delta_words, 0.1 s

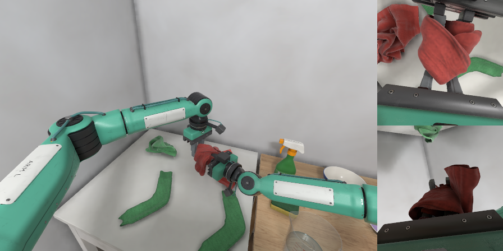R 56 437 542, -67 0 74, -74 3 -67, 15. L 34 452 561, -1 100 0, -73 0 -68, 25. Base. Head 12 30. Camera 1406, 0 50 86, 100 0 0

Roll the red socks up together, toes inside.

R right 0 open 1 L right 0 close 3 B500500500 E500501
